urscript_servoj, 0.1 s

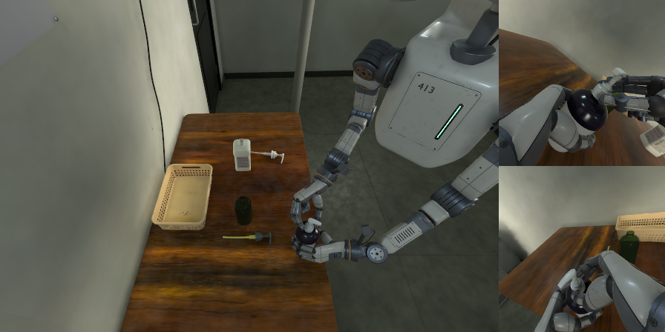R joints -28 3 -13 122 -16 -36 77, 388 -87 887, 50 57 -65, 76 -65 1, 25, tips 15 26 124, 24 66 126, 6 65 125, -10 43 56, -22 42 51. L joints 2 -2 -18 59 107 -39 -43, 392 -98 809, -5 -96 -27, -100 7 -4, 55, tips 14 -10 124, 21 -80 125, 4 -80 125, -12 -82 121, -28 -83 109. Torso joints 651. Camera 747 59 1592, -43 -48 -76, -72 69 -3
servoj([-0.4864, 0.0587, -0.2275, 2.1264, -0.2829, -0.6252, 1.3488]) # right
rq_move(189) # right
set_thumb([0.015, 0.026, 0.124]) # right
set_index([0.024, 0.066, 0.126]) # right
set_middle([0.006, 0.065, 0.125]) # right
set_ring([-0.010, 0.043, 0.056]) # right
set_little([-0.022, 0.042, 0.051]) # right
servoj([0.0394, -0.0333, -0.3065, 1.0373, 1.8705, -0.6766, -0.7500]) # left
rq_move(110) # left
set_thumb([0.014, -0.010, 0.124]) # left
set_index([0.021, -0.080, 0.125]) # left
set_middle([0.004, -0.080, 0.125]) # left
set_ring([-0.012, -0.082, 0.121]) # left
set_little([-0.028, -0.083, 0.109]) # left
set_torso([0.651])

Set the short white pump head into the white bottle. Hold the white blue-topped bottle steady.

servoj([-0.4871, 0.0588, -0.2272, 2.1286, -0.2828, -0.6256, 1.3495]) # right
rq_move(162) # right
set_thumb([0.015, 0.019, 0.124]) # right
set_index([0.024, 0.073, 0.125]) # right
set_middle([0.006, 0.072, 0.125]) # right
set_ring([-0.010, 0.042, 0.056]) # right
servoj([0.0403, -0.0342, -0.3044, 1.0301, 1.8716, -0.6765, -0.7517]) # left
rq_move(151) # left
set_thumb([0.015, -0.039, 0.120]) # left
set_index([0.020, -0.066, 0.124]) # left
set_middle([0.004, -0.073, 0.124]) # left
set_ring([-0.013, -0.078, 0.121]) # left
set_little([-0.028, -0.082, 0.109]) # left
